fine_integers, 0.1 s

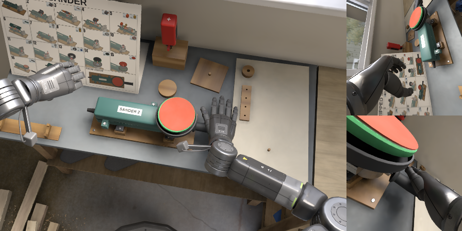R 497 -158 9, 14 1 -99, 99 0 14, 30, tips 58 103 74, 27 144 97, 4 153 102, -17 145 97, -40 122 85. L 484 259 223, 44 25 -86, -49 87 0, 63, tips 15 -8 124, 21 -86 126, 4 -86 126, -12 -86 121, -28 -88 109. Base. Camera 96 -94 1143, 36 5 -93, 16 -99 0
49689,-15769,906,21537,21589,1621,3023,5824,10327,7379,2656,14353,9725,441,15347,10186,-1746,14471,9728,-3980,12247,8531,48353,25917,22262,-6701,25382,1781,6295,1502,-767,12443,2142,-8554,12580,367,-8570,12563,-1249,-8612,12122,-2751,-8788,10906,0,0,0

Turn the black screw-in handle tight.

49530,-16056,2154,21604,21546,1314,3143,5585,10244,7701,2658,14365,9683,445,15419,10137,-1713,14410,9829,-3976,12249,8527,48563,25865,22202,-6697,25388,1793,6343,1530,-723,12442,2137,-8554,12578,372,-8616,12560,-1255,-8628,12124,-2754,-8779,10908,-6,-6,-3
